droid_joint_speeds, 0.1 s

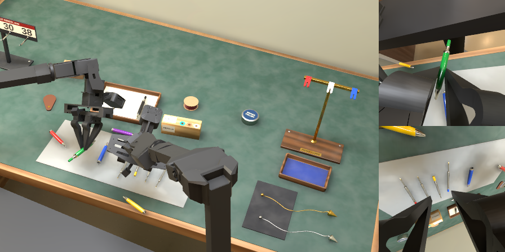R joints 51 13 115 -22 23 59, 373 -124 80, 43 31 -85, -24 94 23, 34. L joints 45 60 33 40 104 30, 348 8 92, -64 -24 -73, 16 89 -43, 9. Camera -502 -581 1220, 66 24 -72, 40 -91 6

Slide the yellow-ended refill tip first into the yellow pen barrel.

[0.03, 0.02, -0.01, -0.17, 0.02, 0.12, 0.49, 0.12, 0.17, -0.40, -0.60, 0.85, -0.26, 0.92]
